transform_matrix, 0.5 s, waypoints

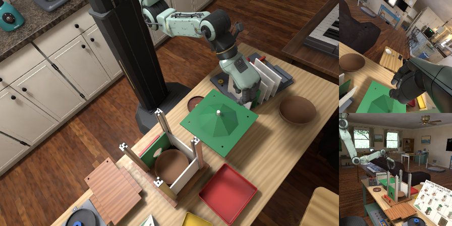R 629 -119 287, 1 -1 -100, 96 -27 1, 13, tips 19 40 149, 27 72 150, 5 72 150, -16 73 145. Base. Camera 770 -559 915, -43 31 -85, 78 60 -18
matrix: 0.271 0.962 0.005 0.629 0.962 -0.271 -0.011 -0.119 -0.009 0.008 -1.000 0.287; gripper: 0.013; thumb: 0.019 0.040 0.149; index: 0.027 0.072 0.150; middle: 0.005 0.072 0.150; ring: -0.016 0.073 0.145
base: 0.000 0.000 0.000

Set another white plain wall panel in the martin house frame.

matrix: -0.344 0.939 0.015 0.648 0.938 0.345 -0.024 0.002 -0.028 0.005 -1.000 0.251; thumb: 0.019 0.039 0.149; ring: -0.016 0.072 0.145
